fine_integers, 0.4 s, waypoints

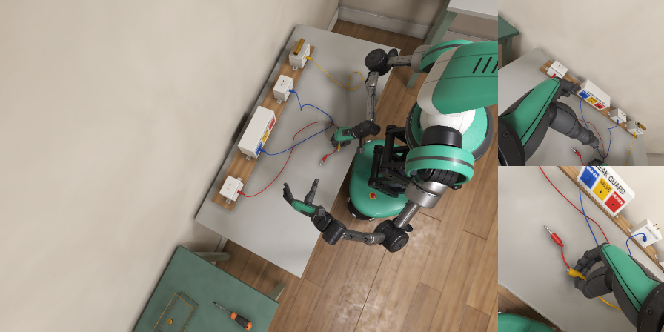R 361 49 21, 0 6 -100, 100 -2 0, 8, tips 15 38 122, 23 61 125, 6 60 124, -10 42 56, -22 41 51. L 478 362 359, 21 -91 -36, -92 -31 26, 96, tips 15 12 123, 21 -106 124, 4 -106 125, -13 -107 122, -28 -104 102. Base. Camera 399 591 1402, 26 -23 -94, -94 -26 -20
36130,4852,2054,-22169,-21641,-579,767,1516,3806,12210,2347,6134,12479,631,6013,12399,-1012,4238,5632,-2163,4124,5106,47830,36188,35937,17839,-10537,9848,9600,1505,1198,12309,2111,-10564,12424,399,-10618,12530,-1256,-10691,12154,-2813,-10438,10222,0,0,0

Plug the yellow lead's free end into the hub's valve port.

38702,3881,5902,-24634,-18125,-3062,0,1656,4788,11860,2242,5476,12278,609,5559,12209,-1011,4288,5583,-2098,4075,5134,47799,36176,35962,17837,-10541,9853,9600,1503,1195,12310,2112,-10562,12425,399,-10616,12531,-1257,-10692,12153,-2814,-10436,10223,6,-2,0
